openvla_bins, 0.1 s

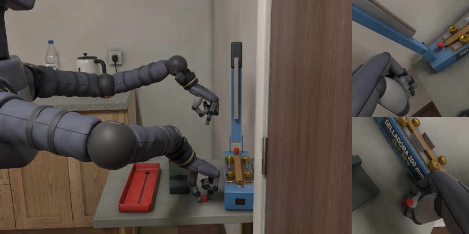R 80 226 1192, 5 97 25, 91 -15 38, 3, tips 15 34 124, 16 60 125, 6 44 68, -10 40 60, -21 39 54. L 111 15 1476, 2 97 24, -99 0 11, 0, tips 21 -44 80, 18 -47 124, 6 -43 74, -10 -40 66, -23 -38 59. Base. Camera 525, -2 -97 -24

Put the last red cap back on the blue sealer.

128 123 127 128 128 128 0 128 128 128 128 128 128 128 128 128 128 128 128 128 128 128 128 128 128 128 128 128 0 128 128 128 128 128 128 128 128 128 128 128 128 128 128 128 128 128 128
